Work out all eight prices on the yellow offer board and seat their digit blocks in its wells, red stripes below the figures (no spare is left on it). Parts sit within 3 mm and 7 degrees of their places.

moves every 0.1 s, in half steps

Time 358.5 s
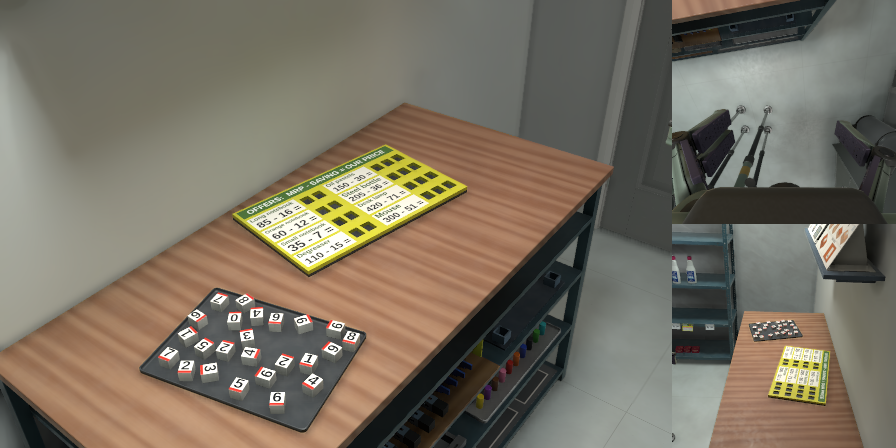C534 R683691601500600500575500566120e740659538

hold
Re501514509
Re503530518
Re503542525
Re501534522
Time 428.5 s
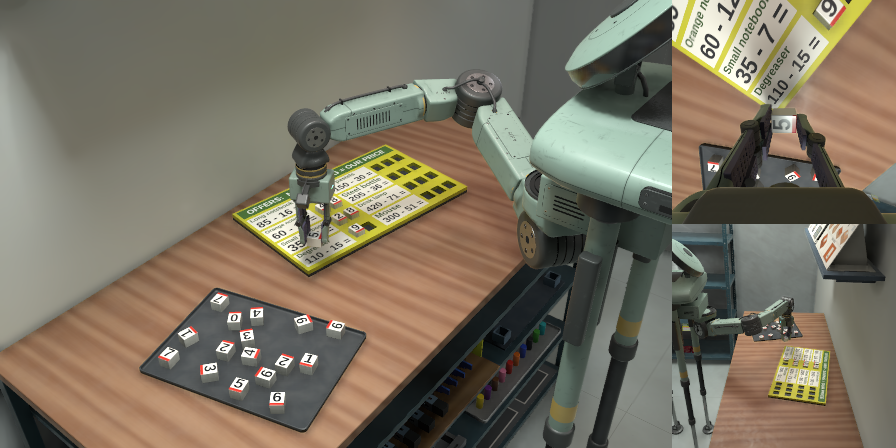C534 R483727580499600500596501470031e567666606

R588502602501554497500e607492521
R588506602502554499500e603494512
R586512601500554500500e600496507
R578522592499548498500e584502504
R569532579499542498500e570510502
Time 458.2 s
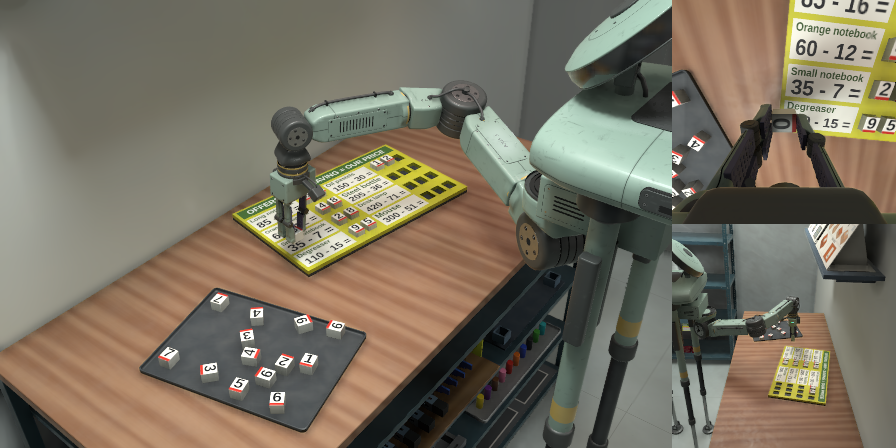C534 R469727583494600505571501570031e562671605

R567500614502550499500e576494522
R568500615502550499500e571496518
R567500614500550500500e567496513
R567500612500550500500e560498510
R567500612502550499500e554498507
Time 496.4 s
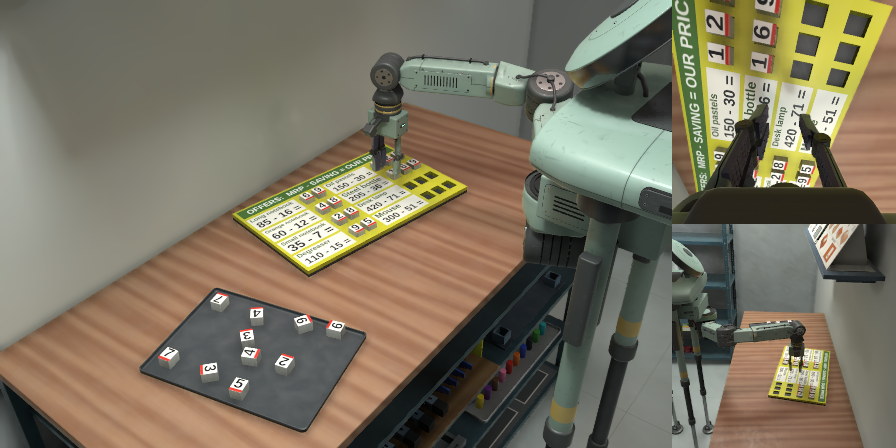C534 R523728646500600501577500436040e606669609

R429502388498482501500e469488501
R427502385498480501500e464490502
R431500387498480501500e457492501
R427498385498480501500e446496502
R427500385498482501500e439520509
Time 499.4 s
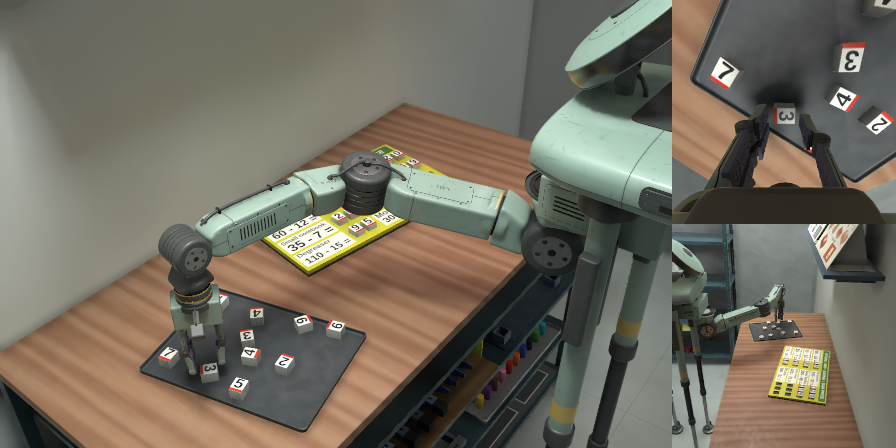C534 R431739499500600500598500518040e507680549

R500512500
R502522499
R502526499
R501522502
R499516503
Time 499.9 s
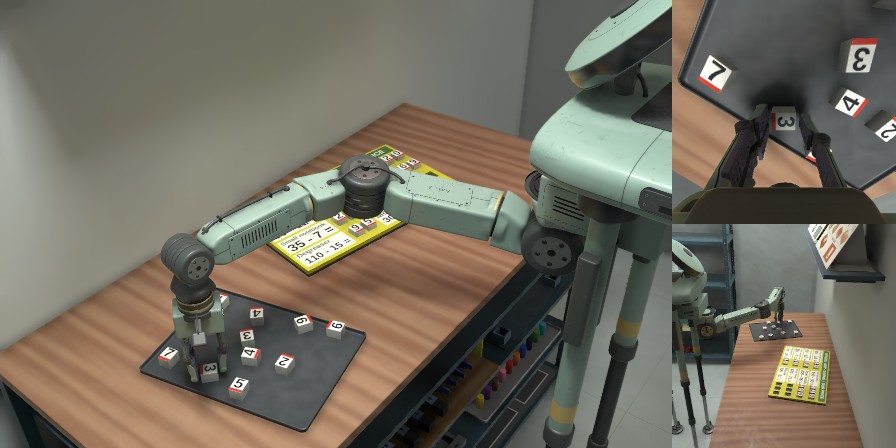C534 R431744499500600500598500518040e506682549

R498510501500500500485
hold
R500502500
hold
hold
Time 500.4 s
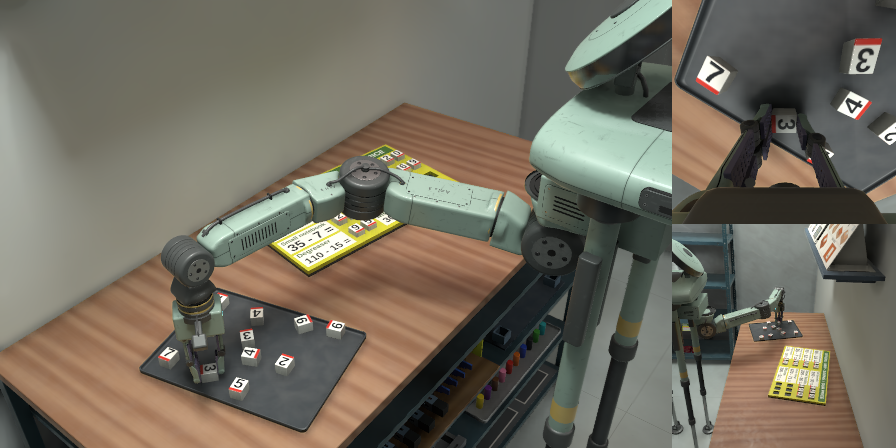C534 R431745499500600500598500518031e506683549

hold
R500498500500500500493
R500482500500500500504
R501460502
R509440511500496500500e509464509
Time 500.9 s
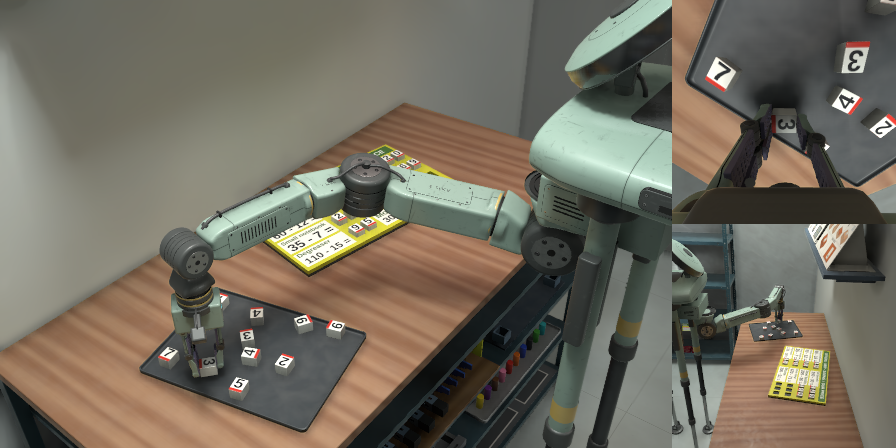C534 R431741499500600500598500518031e506681549

R519434526500490500500e517458527
R535442551500480500500e530462559
R552458577500470500500e540474585
R566472598501464497500e557478603
R576484609501458497500e571486612
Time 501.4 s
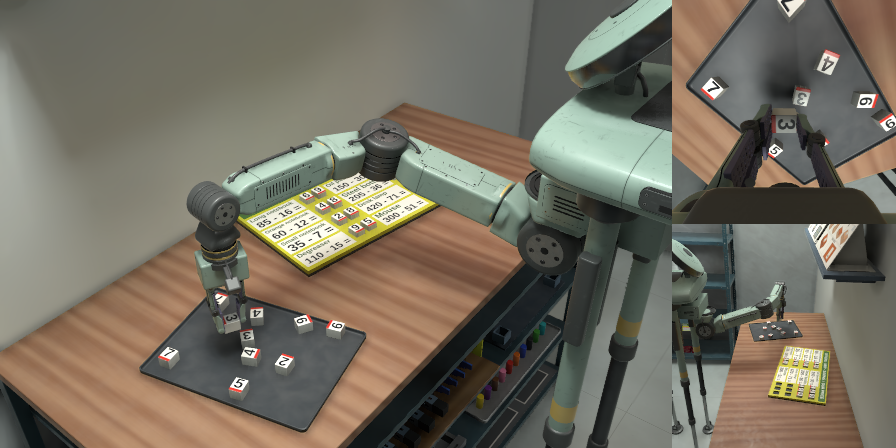C534 R444728517499600500591501541031e516672566

R580492616501456497500e580494611
R580498616499456498500e585500604
R581500617501456497500e592504595
R581502617501456497500e596508586
R581502617501456497500e600508577
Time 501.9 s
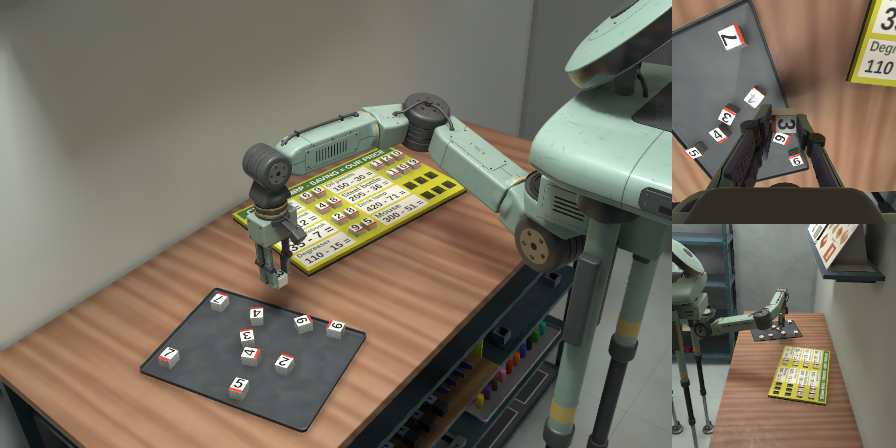C534 R464727547499600500569500573031e539672593

R581500617499454498500e603514571
R581500617499454498500e605516561
R580502616501456497500e604520552
R580502616502456499500e606518542
R577500615502456499500e604518534
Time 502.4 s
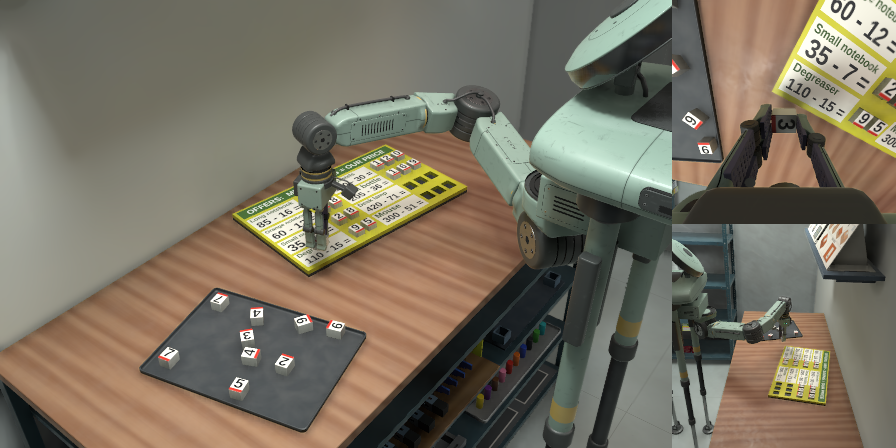C534 R483727574499600500538500593031e567676608

R577500615501456497500e601520526
R577500615499456498500e597522519
R580502616500456500500e596522513
R580500616502456499500e591520507
R579500614502456499500e585516501
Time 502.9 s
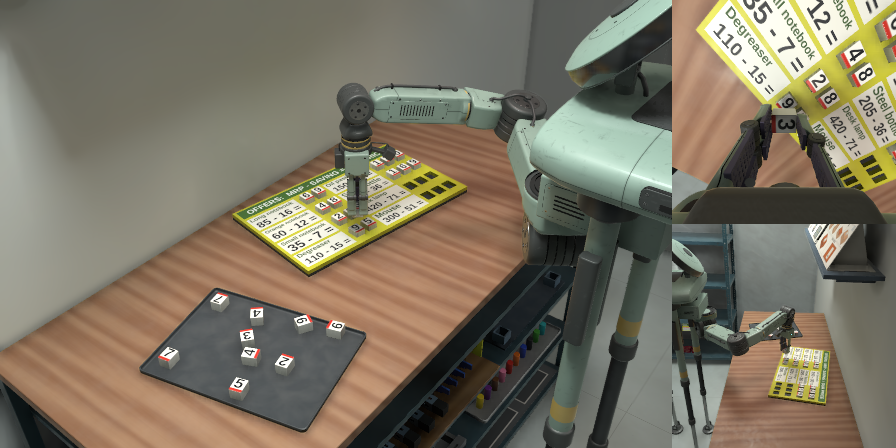C534 R506727607500600500495500600031e593682613

R576500613502458499500e578508496
R578500617502456499500e574482489
R579502614502456499500e562484488
R578504612502456499500e554504491
R577512610500458500500e540514494
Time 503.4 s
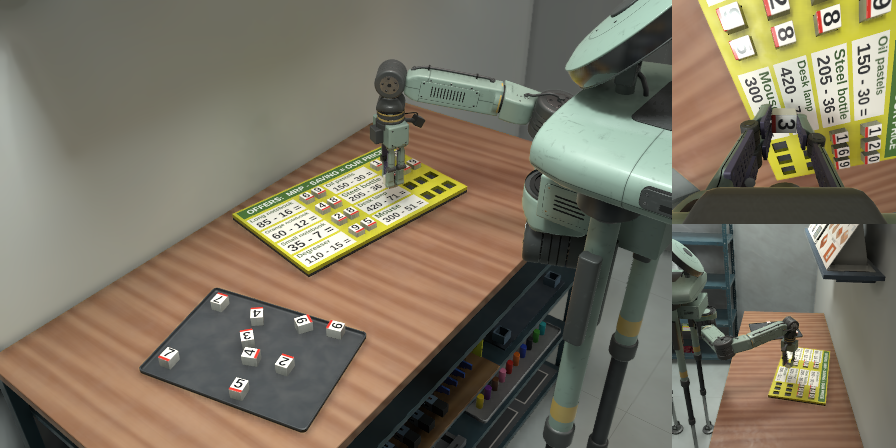C534 R527728637500600500457500590031e611682611

R568522602500462500500e531516494
R560532588502466499500
R541542562502474499500
R524544539502484499500
R510528517
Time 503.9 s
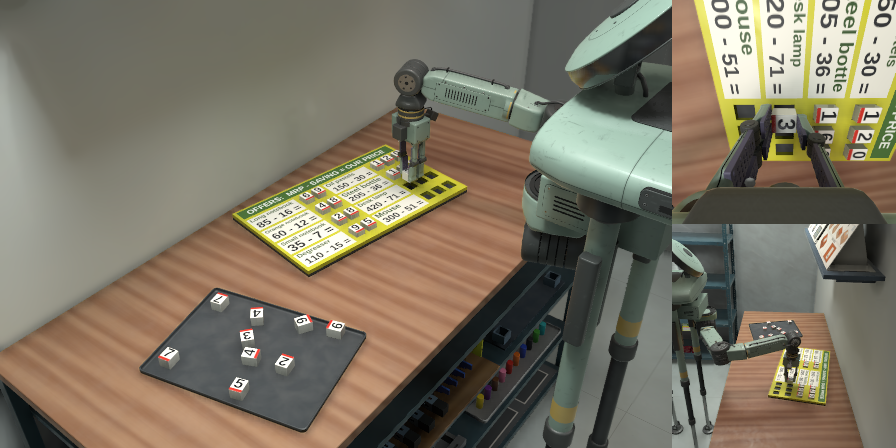C534 R539737655500600499437501578031e616688610

R503510505503498501500
hold
hold
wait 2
R499502498
R499508498
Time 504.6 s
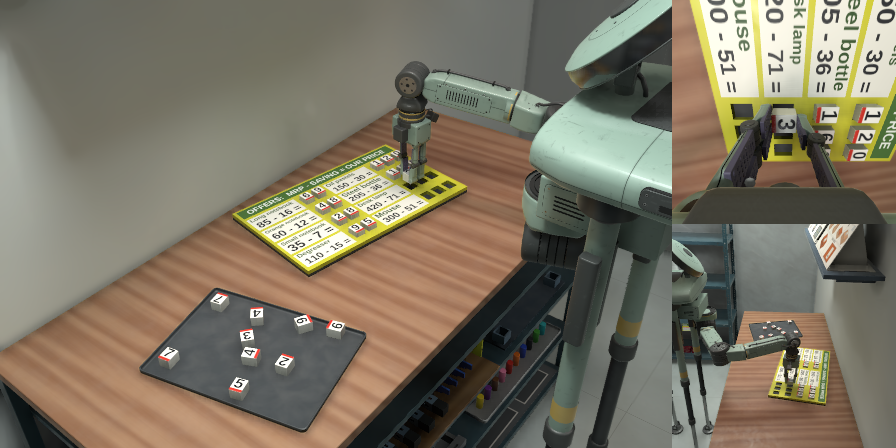C534 R539737655500600500437500578031e617689610

R500512500
R500512500
R500510500
R500510500
R500512500
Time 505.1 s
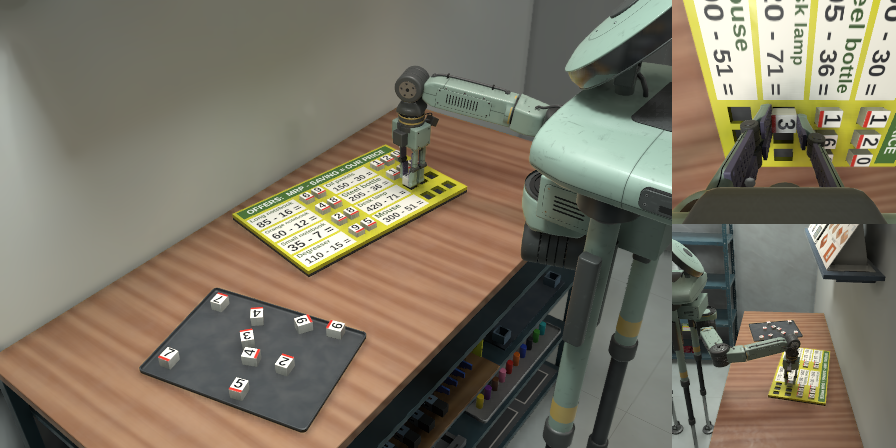C534 R539740655500600500437500578031e617690610

R500512500
R500512500
R500512500
R500512500e498496501
Re498496501
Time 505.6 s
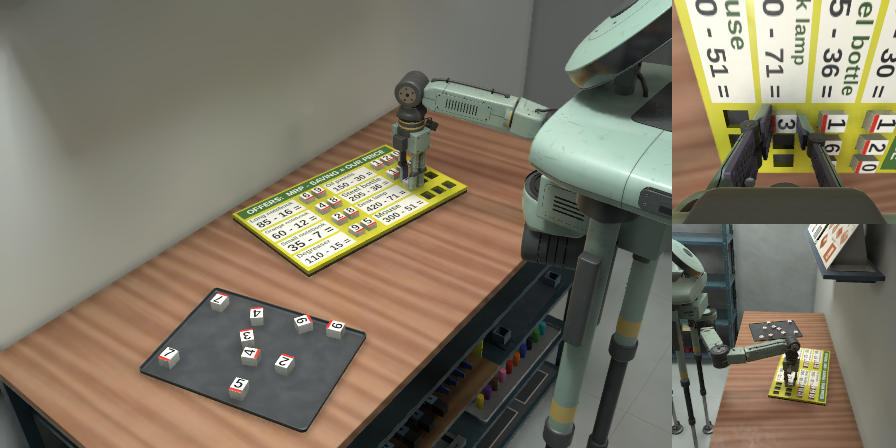C534 R539743655500600500437500578031e617692610

hold
hold
R500502500500500500510
R500502500500500500509
hold
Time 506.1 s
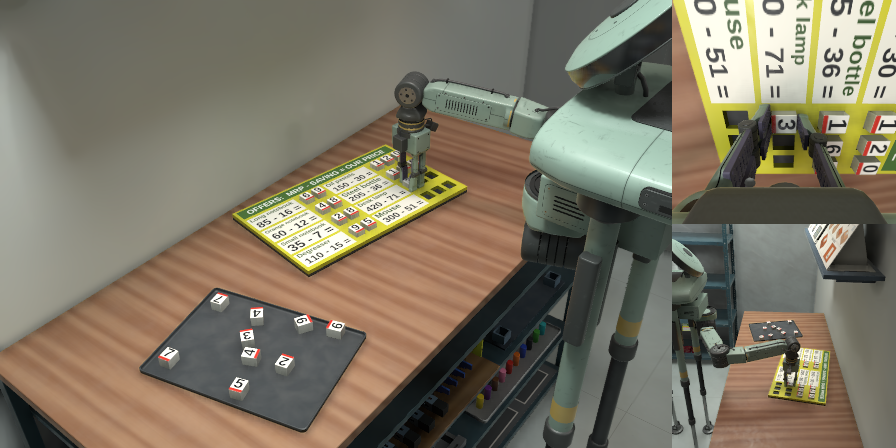C534 R539744655500600500437500578037e617692610

hold
R500498500
R500488500
R500472500
R493454492
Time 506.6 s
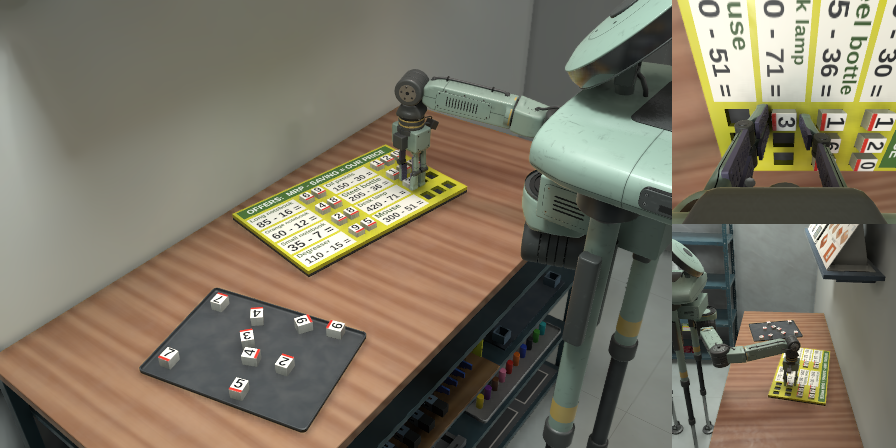C534 R539741655500600500437500578040e617690610

R485444481500502500500
R467448457499506498500e487470501
R451460431499510498500e479472503
R434474411500514500500e471480505
R421484395500516500500e458486507
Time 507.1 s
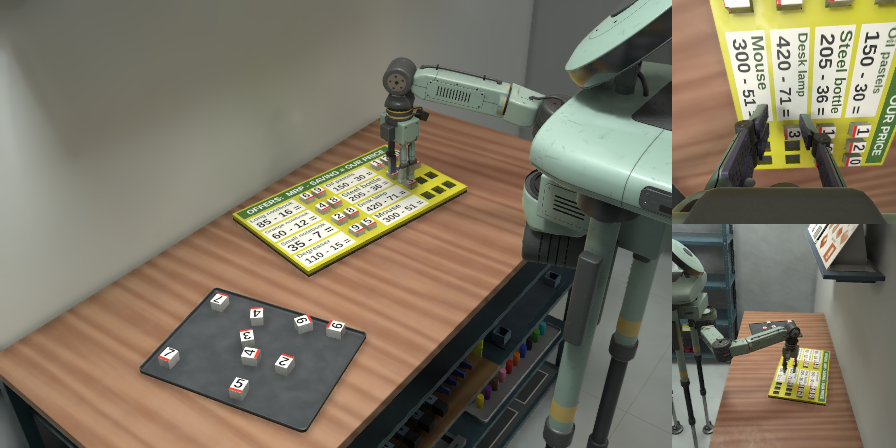C534 R529730642500600500443500582040e613684611

R416492389498516501500e448486508
R417498391498516501500e445490508
R416500389498518501500e433492507
R416500389500518500500e425490505
R416500389500516500500e416488501
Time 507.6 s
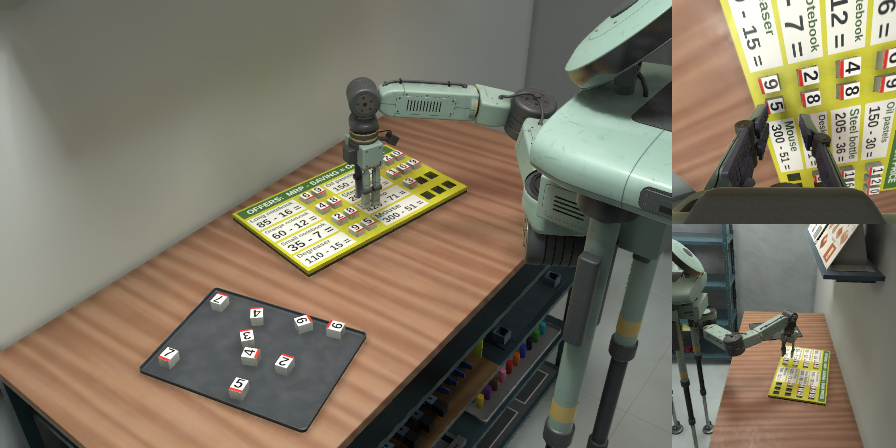C534 R509729615500600500455500589040e596681613

R416502386498516501500e411488497
R416502386498518501500e406486491
R416500389498518501500e400486485
R416500389498516501500e396488478
R417500388498516501500e394490470
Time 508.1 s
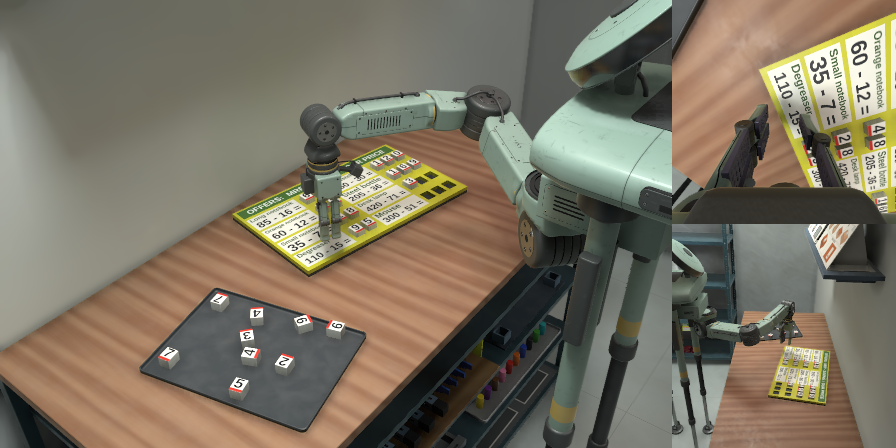C534 R485729583500600500470500595040e570677610

R417500388500516500500e392494462
R416500389501516502500e394492453
R416504389501518502500e397494445
R418508390499518503500e396498436
R423518399498516501500e408506437
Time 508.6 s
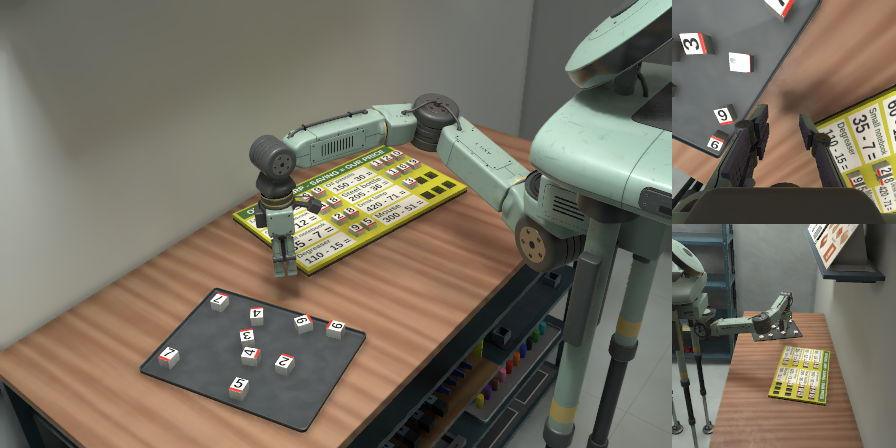C534 R463730553501600500486500599040e542675596

R431530408499514503500e418512438
R449542432501510502500e442518452
R467546457499506503500
R482536480
hold
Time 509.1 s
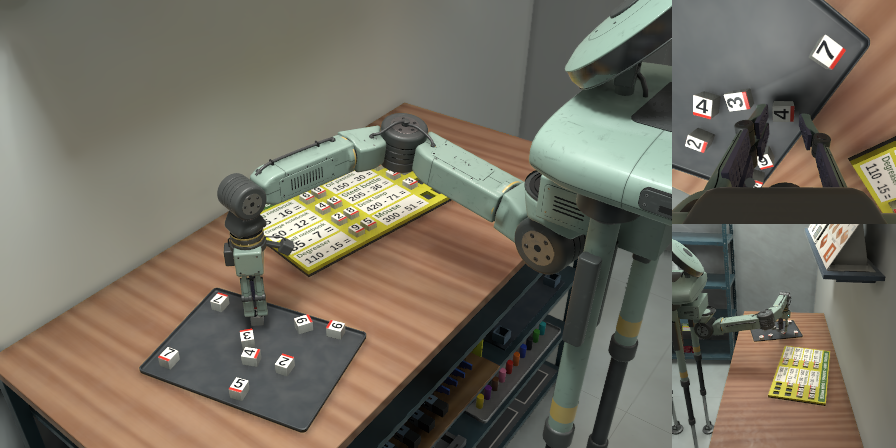C534 R451739537500600500494500600040e527679585

R500502500500500500500
hold
hold
R500508500
R500518500
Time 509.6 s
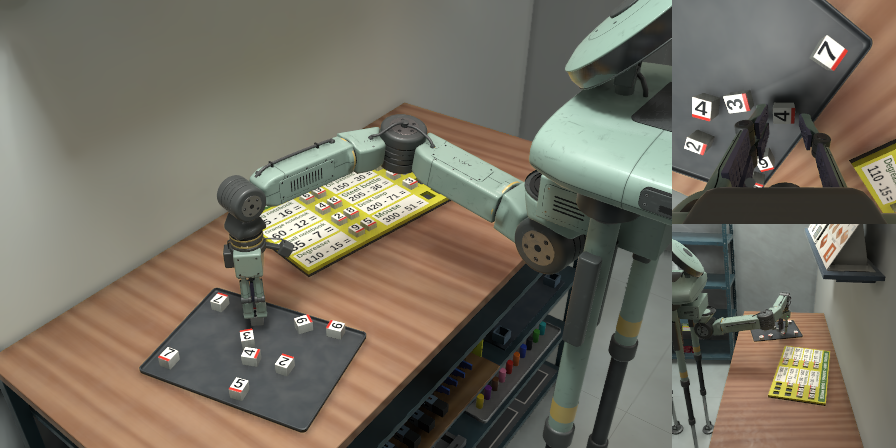C534 R451740537500600500494500600040e527680585

R500524500
R500524500
R500518500
R500512500500500500485
hold
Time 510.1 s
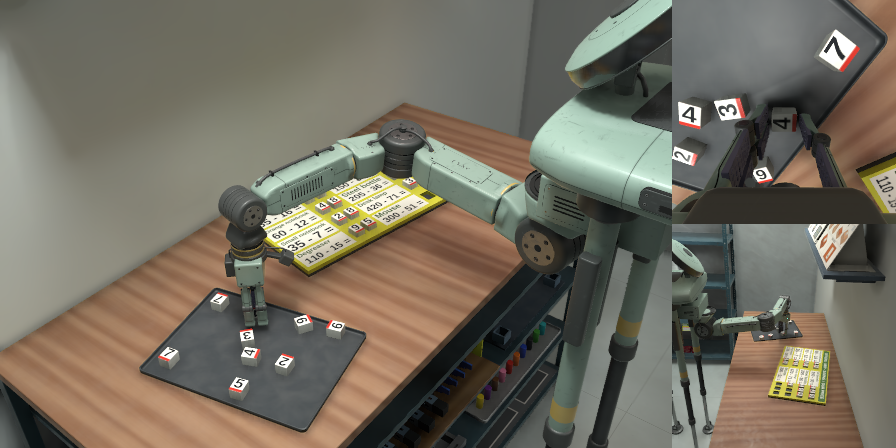C534 R451745537500600500494500600040e527683585

R500502500
hold
hold
hold
R500500500500500500493
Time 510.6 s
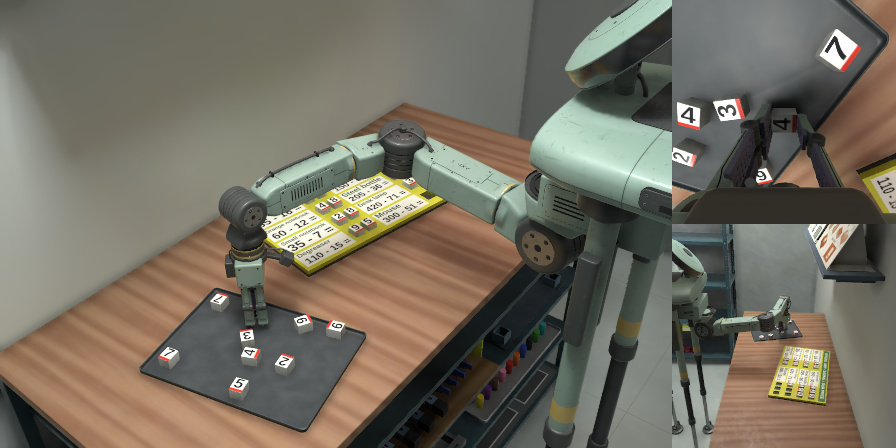C534 R451745537500600500494500600031e527683585

R500486500500500500504
R501468502
R505446509500504500500e511468503
R515434519500512500500e519462510
R532438542500524500500e541462528
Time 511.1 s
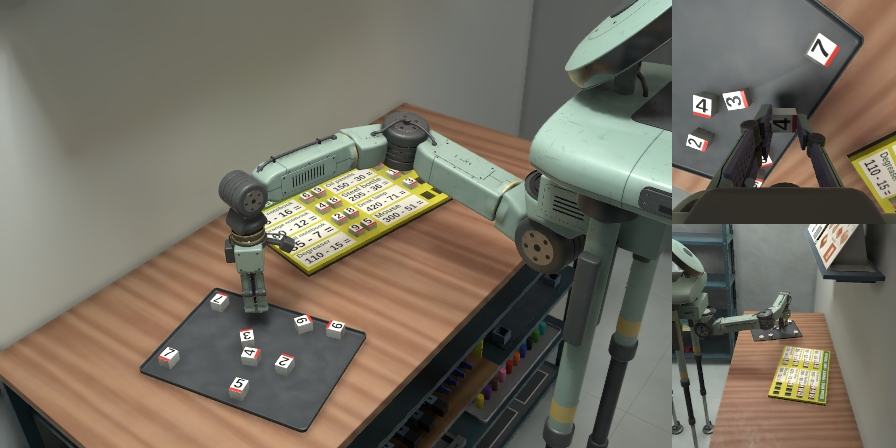C534 R452735539500600500498500600031e529677586

R550452566500538500500e562468546
R565468585499550498500e579476557
R576480600499558498500e593480561
R581492604499560498500e601486558
R581496606499562498500e606486551
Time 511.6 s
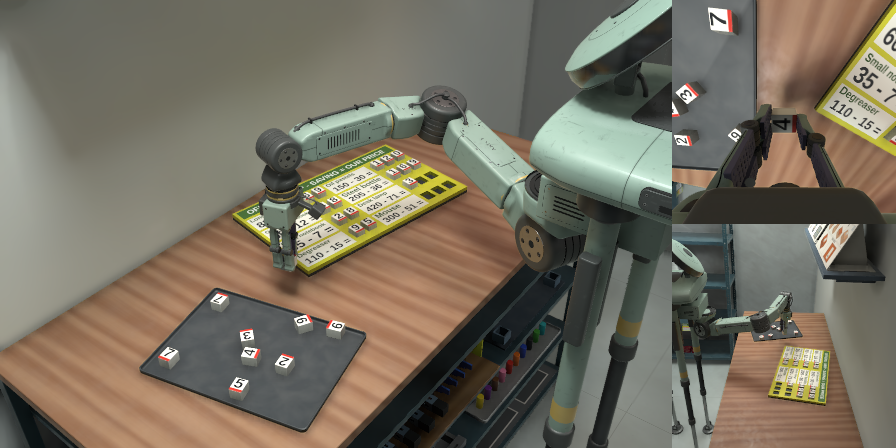C534 R469727561499600500541500591031e551671600

R582500608499562498500e608488543
R581500606499562498500e608488534
R582500608502562499500
R583500609502562499500
R581502606499562498500e598496512
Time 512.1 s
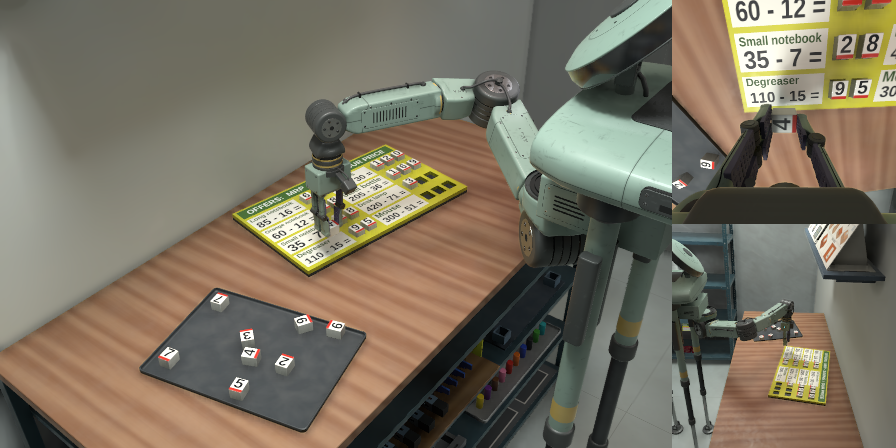C534 R491727589499600500584501554031e580669609

R582502608499562498500e596490504
R581500606502562499500e588488497
R581498606502562499500e579494495
R581500604500560500500e576498492
R581500604500560500500e566498491
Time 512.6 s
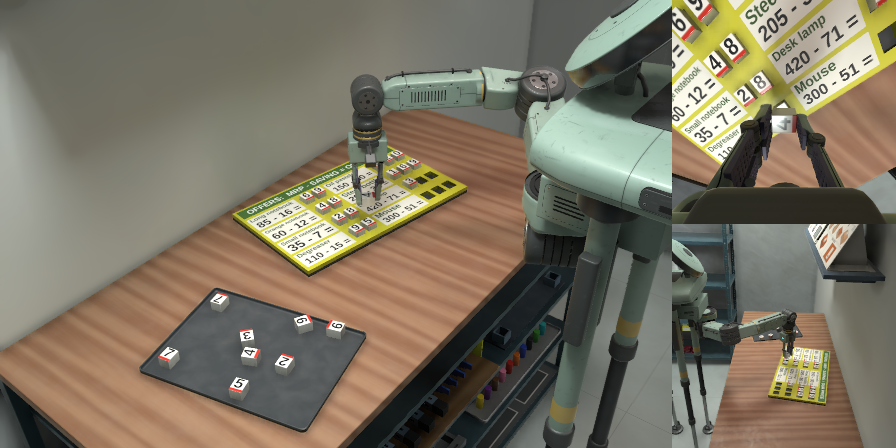C534 R513727618499600500600501499031e603667609

R581500604502562499500e558496489
R582500608501562497500e549498489
R582504608500562500500e543502490
R582510608500562500500e535504492
R575518598502556499500e525510495
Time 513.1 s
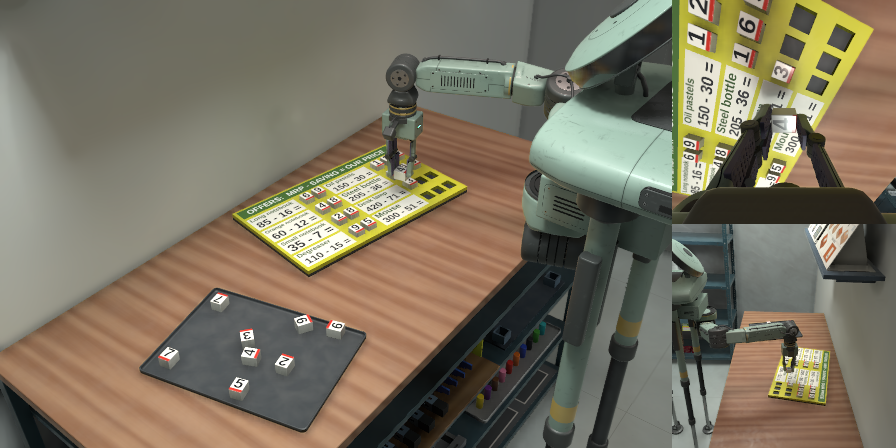C534 R533728643499600499587500450031e616668606

R566528587502550499500e516516500
R549540564502538499500e511520503
R533546543502526499500e507522505
R514534522502512499500e502516503
R504514507
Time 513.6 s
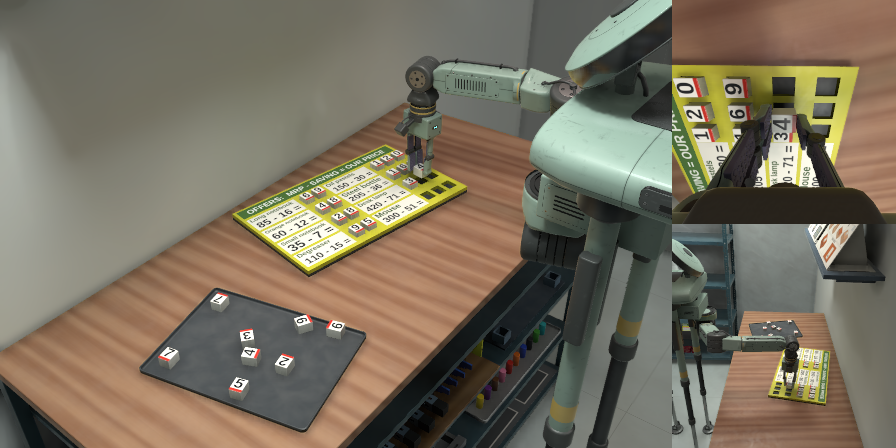C534 R547737661500600499563500423031e619673607

hold
hold
hold
R498504501
R497508499
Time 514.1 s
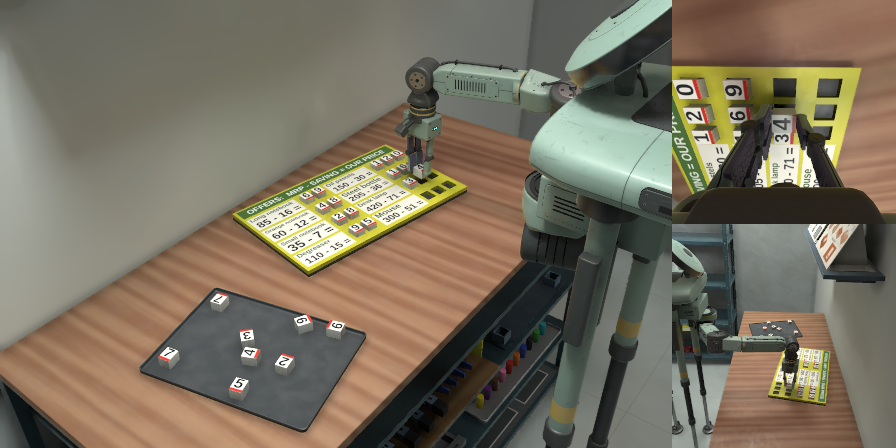C534 R546738661500600500563500422031e619673607

R499512498
R499512498501500502500
R500512500
R500512500
R500512500
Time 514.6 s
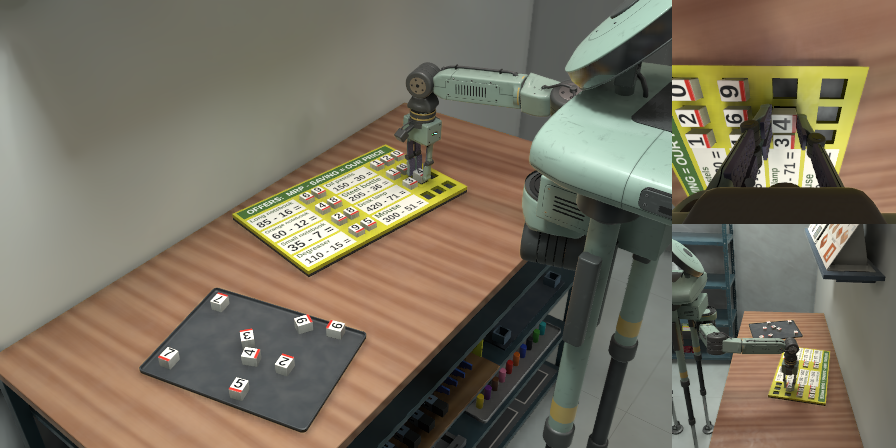C534 R546741661499600500563501422031e619675607

R500512500
R500512500
R500512500
R500508500
hold
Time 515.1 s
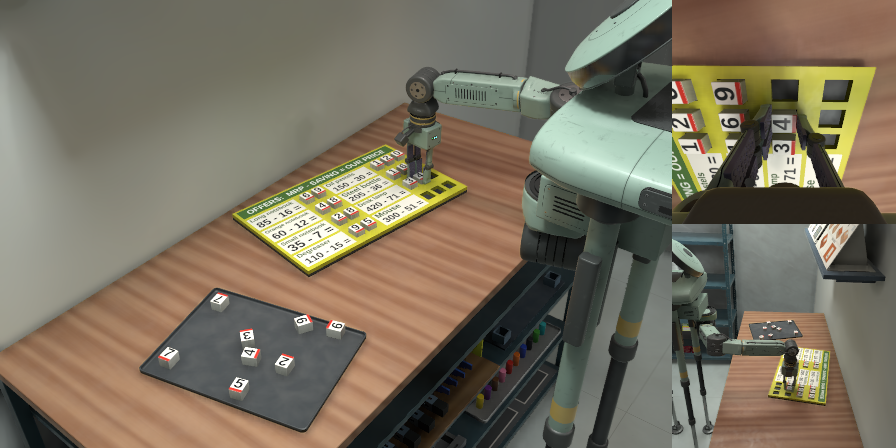C534 R546743661499600500563501422031e620676608

hold
R500502500500500500510
R500502500500500500509
hold
hold
R500494500
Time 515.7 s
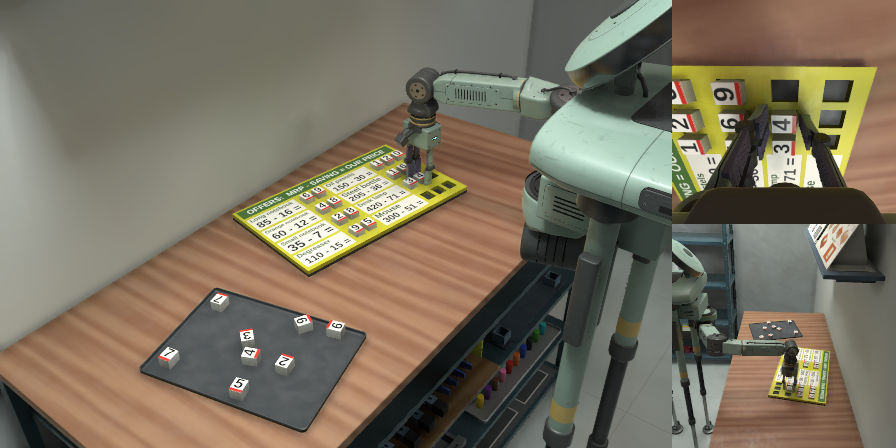C534 R546744661499600500563501422040e620676608

R500480500
R498462497500498500500
R494450485500490500500e499472494
R487446468500476500500e501466490
R478454444500456500500e506472490
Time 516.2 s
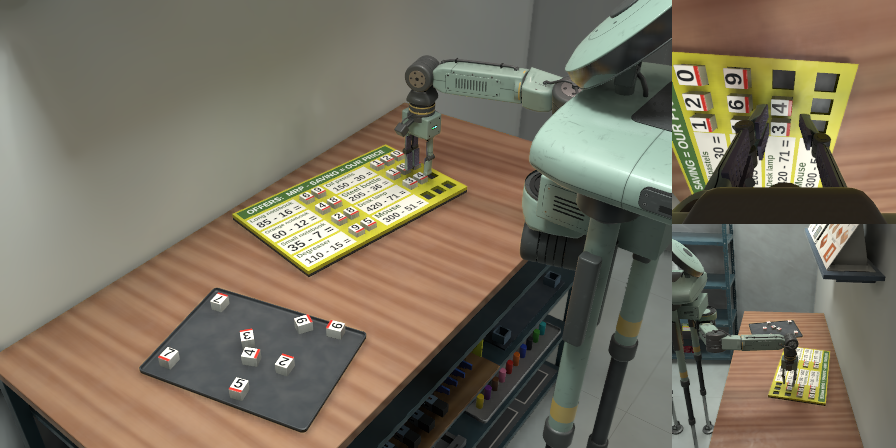C534 R545734658499600501570501428040e620671606

R467468420499438498500e510486492
R457480398499422498500e506490494
R453490387499414498500e499494498
R451496383498410501500e495502503
R450498381498408501500e488508507
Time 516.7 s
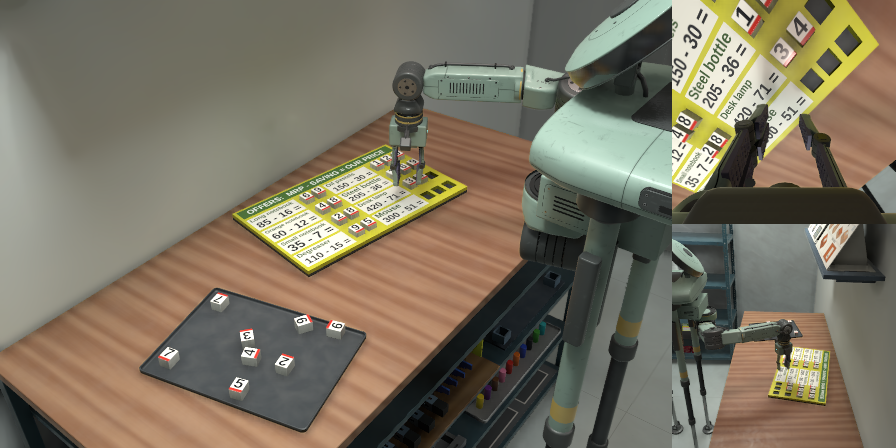C534 R534729631500600501599500489040e621668605

R451500383498408501500e476510511
R450502381499408498500e467510514
R452502385499412498500e459510516
R452502380497408499500e448512517
R452500385498410501500e441512517
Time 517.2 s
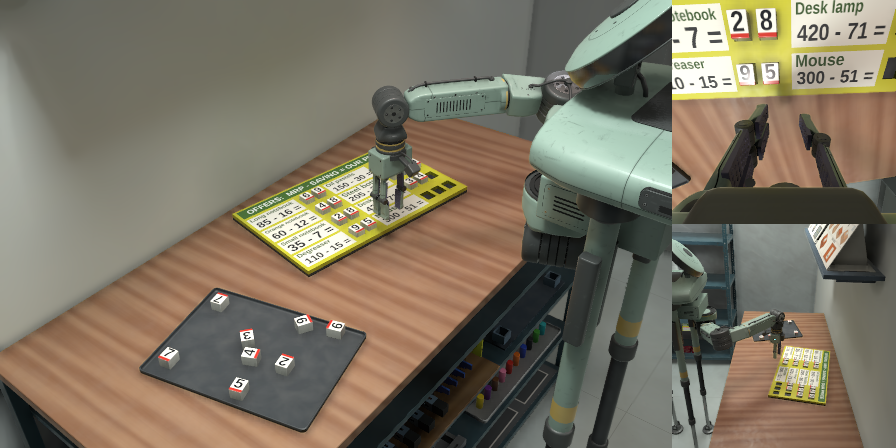C534 R522729601500600501575499566040e612670608

R450500381498408501500e426512516
R450500381500410500500e416512514
R451500383499412498500e407510510
R453500382497410499500e399508503
R451500383497410499500
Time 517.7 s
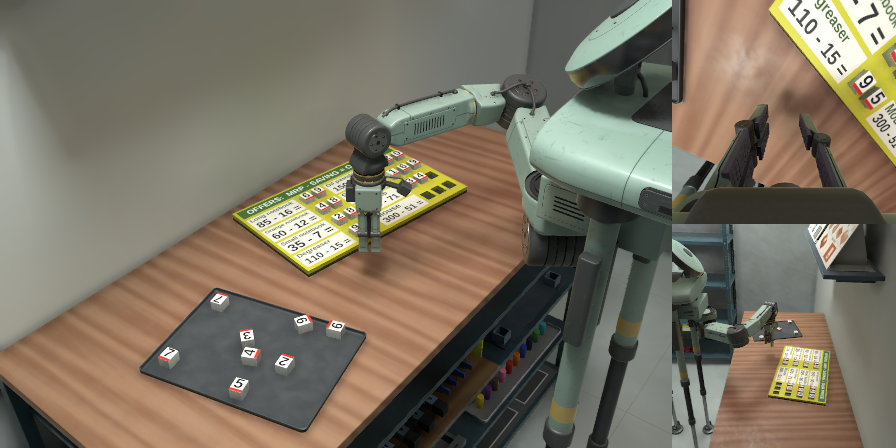C534 R509729570501600501502499600040e589673611

R451500383498410501500
R451502383498410501500e381512479
R453508382498410501500e381512470
R454514388500414500500e383514462
R458524400498422501500e394522458
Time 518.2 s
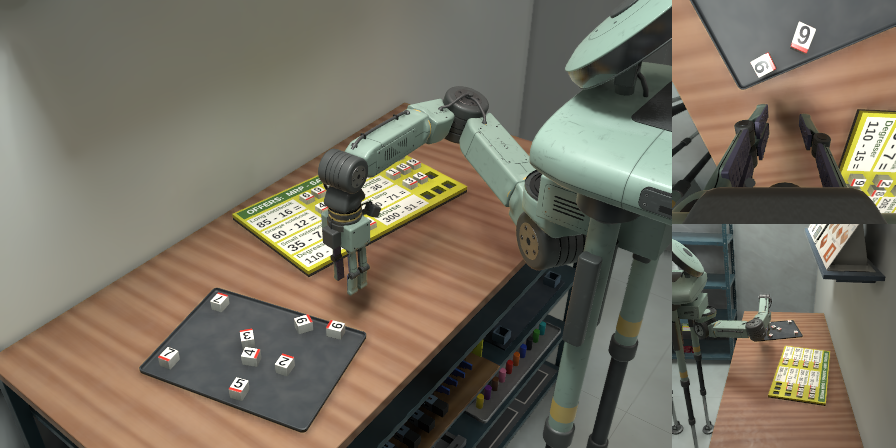C534 R496730539501600501428500569040e557676605

R465534416498434501500e414524461
R478544444499456503500
R487542464499474503500
R494524485498488501500
R498508497
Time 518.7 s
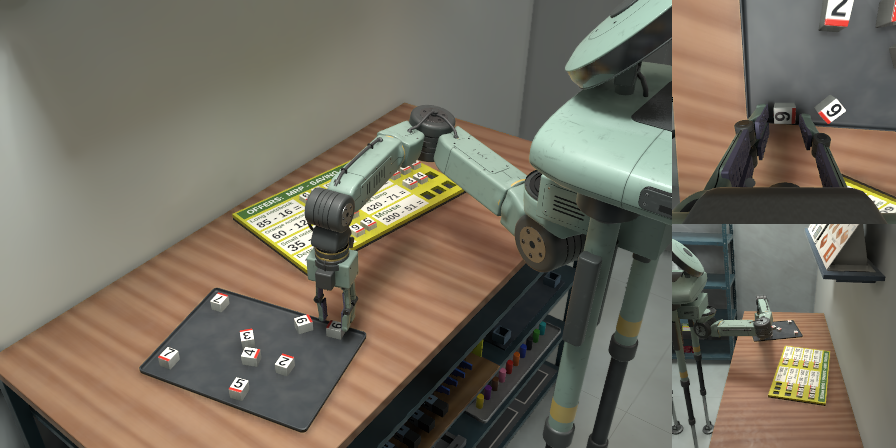C534 R491739525500600500407500538040e543682598

hold
hold
R499510503
R499520503
R498524501
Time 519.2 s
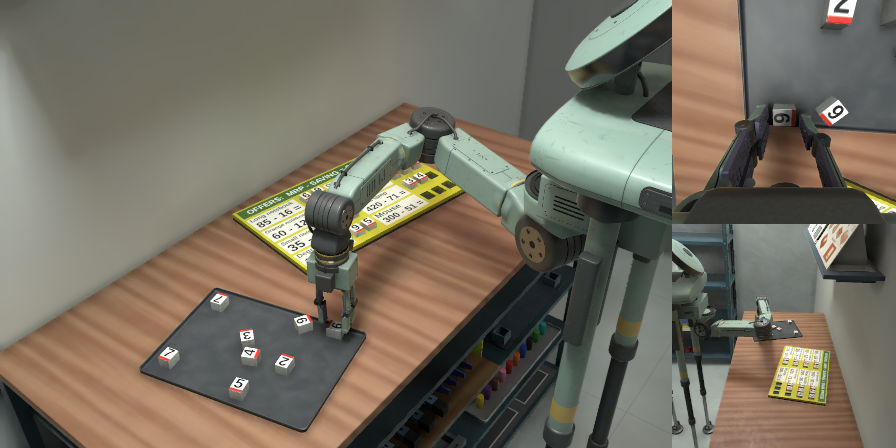C534 R491741525500600500407500538040e543683599

R500522500
R500516500
R500510500500500500485
hold
hold
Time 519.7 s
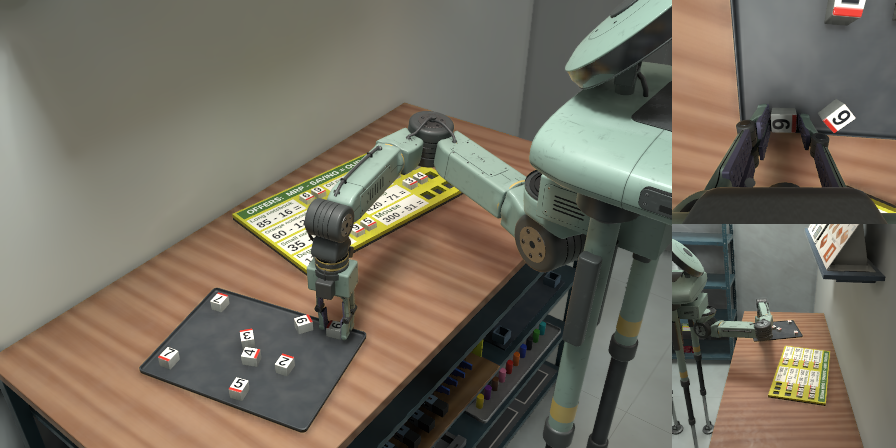C534 R490745525500600500407500538034e543685599

R500500500
hold
hold
R500496500500500500493
R500480500500500500504
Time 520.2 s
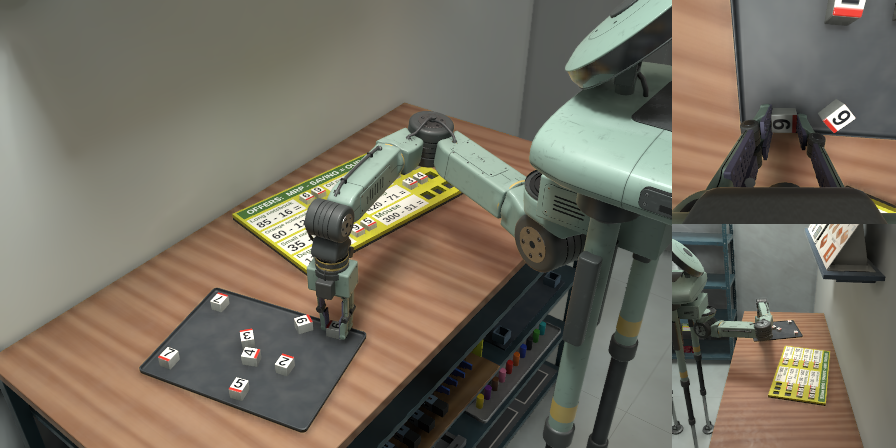C534 R491745525500600500407500538031e543685599

R501462502500502500500e503476498
R505444513500510500500e515464503
R514434529500522500500e531462510
R525440557500540500500e557470525
R536456581500558500500e585474538
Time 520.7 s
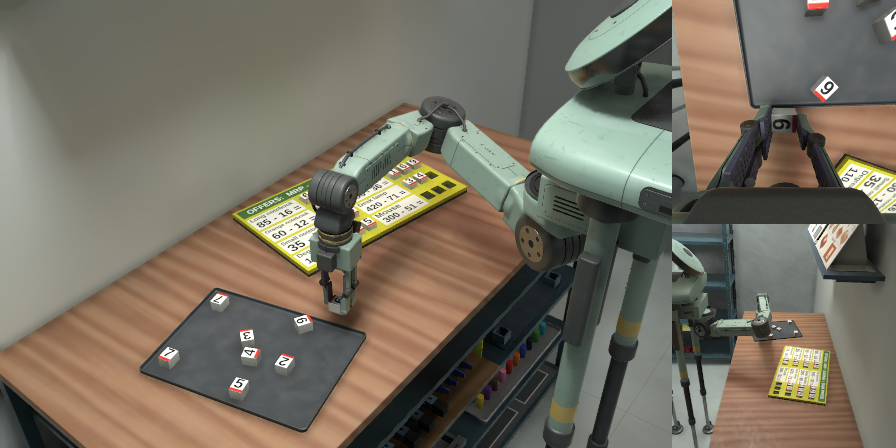C534 R493731531499600500415499552031e550677602

R546474603499576498500e608480543
R552484615499586498500e623486540
R555494620502588499500e627488530
R554498623502590499500e628488521
R554500623501590497500e623492512
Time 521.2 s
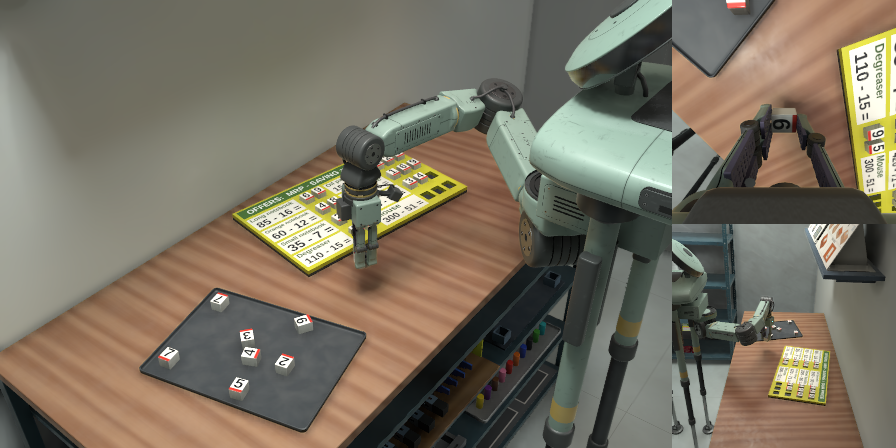C534 R507727561499600500475500597031e582674611

R553500621499590498500e615490500
R553500620502590499500e606490494
R554500623502590499500e598490487
R554500623502590499500e589490483
R553500620502588499500e574490482
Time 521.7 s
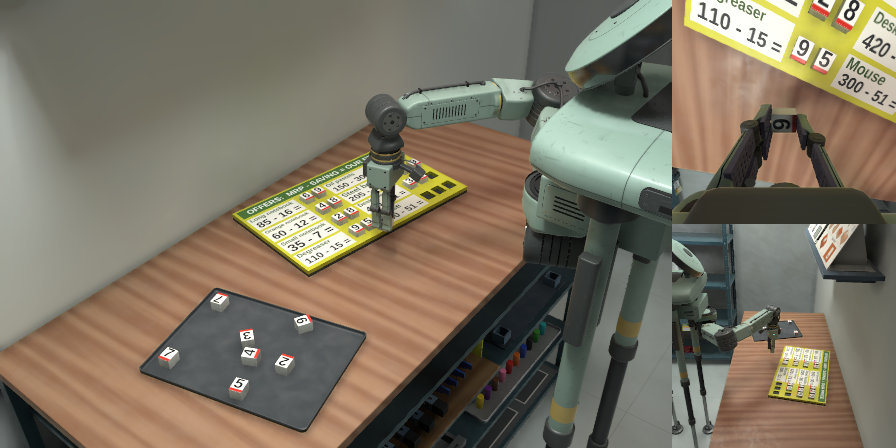C534 R521727593500600499554501584031e610672609

R554500623502590499500e565490480
R553500621500590500500e554490482
R554500623500590500500e543490483
R553500620502588499500e529490486
R553500620502588499500e519492489
